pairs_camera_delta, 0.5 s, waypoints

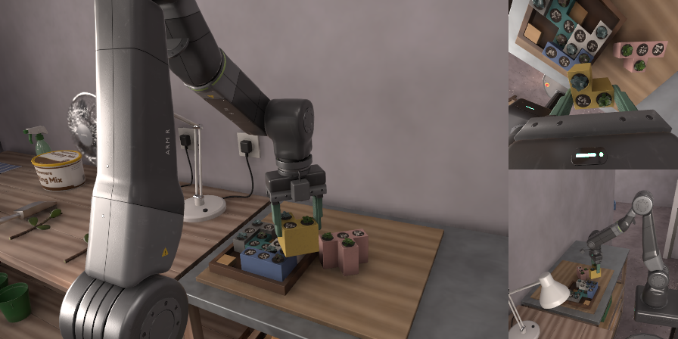R 89 116 811, 9 93 35, 98 -15 13, 71. Camera 567, -9 -93 -36

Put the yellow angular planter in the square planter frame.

position x=-46 y=-20 z=+31 rotation rx=-4.3 ry=-41.6 rz=-15.9 grip=-10
